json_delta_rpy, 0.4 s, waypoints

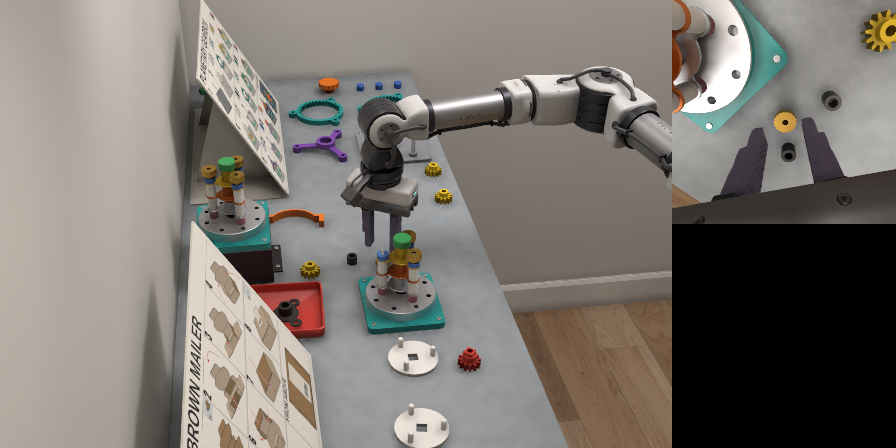R 687 -336 857, 0 0 -100, 86 -51 0, 34. Base. Camera 900 930 1740, -9 -83 -55, -99 12 -3

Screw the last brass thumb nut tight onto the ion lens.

{"arm": {"position": {"x": -0.1, "y": 0.0, "z": -40.2}}}
